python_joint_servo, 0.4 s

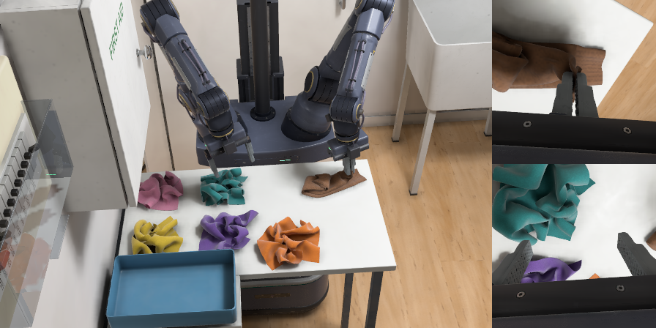R joints -25 14 -6 109 -9 60 5, 383 -102 995, 0 18 -98, -34 93 17, 100. L joints 4 12 11 122 -35 55 48, 355 238 925, 0 11 -99, -33 94 10, 4. Torso joints 476. Base. Camera 1709 -53 2169, -75 -1 -66, 3 100 -5
right.servo_j([-0.445, 0.248, -0.099, 1.905, -0.158, 1.053, 0.084])
right.gripper.move(0.100)
left.servo_j([0.066, 0.203, 0.187, 2.125, -0.611, 0.965, 0.843])
left.gripper.move(0.004)
torso.move(0.476)
base.move(0.000, 0.000, 0.000)

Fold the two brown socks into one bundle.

right.servo_j([-0.444, 0.248, -0.099, 1.906, -0.158, 1.052, 0.083])
left.servo_j([-0.111, 0.278, 0.245, 2.050, -0.718, 1.183, 1.011])
left.gripper.move(0.000)
